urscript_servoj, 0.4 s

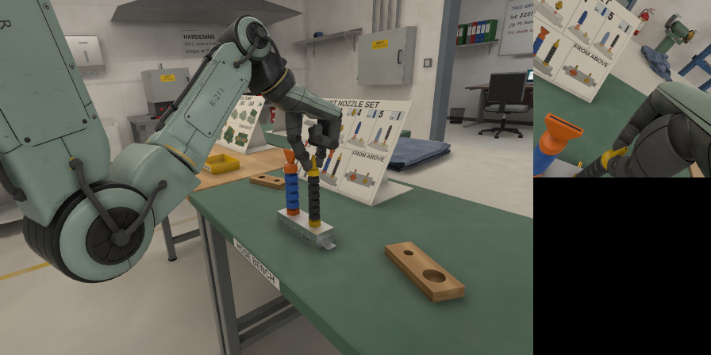R joints -14 1 128 -21 -94 26, 540 58 1026, 5 -1 -100, 94 -33 6, 1, tips 19 41 149, 22 67 151, 8 54 76, -13 52 68. Torso joints 753. Camera 92 -330 1200, 60 73 -33, 75 -65 -8
servoj([-0.2507, 0.0212, 2.2342, -0.3647, -1.6371, 0.4531])
rq_move(254)
set_thumb([0.019, 0.041, 0.149])
set_index([0.022, 0.067, 0.151])
set_middle([0.008, 0.054, 0.076])
set_ring([-0.013, 0.052, 0.068])
set_torso([0.753])

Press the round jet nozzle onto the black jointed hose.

servoj([-0.2506, 0.0802, 2.2877, -0.3701, -1.7450, 0.4159])
rq_move(247)
set_thumb([0.019, 0.038, 0.149])
set_index([0.021, 0.070, 0.151])
set_middle([0.008, 0.053, 0.077])
